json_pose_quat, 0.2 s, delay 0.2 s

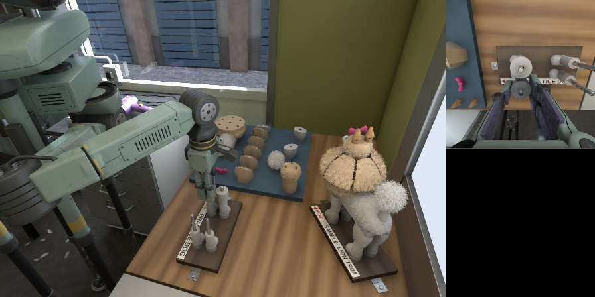R 514 -184 110, -1 0 -100, -39 -92 0, 31. Base. Camera 538 -744 631, 3 82 -57, 99 -9 -7
{"arm": {"position": [0.514, -0.184, 0.110], "rotation": [0.001, 0.979, -0.202, -0.003], "gripper": 0.031}, "base": [0.000, 0.000, 0.000]}

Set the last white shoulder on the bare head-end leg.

{"arm": {"gripper": 0.041}}
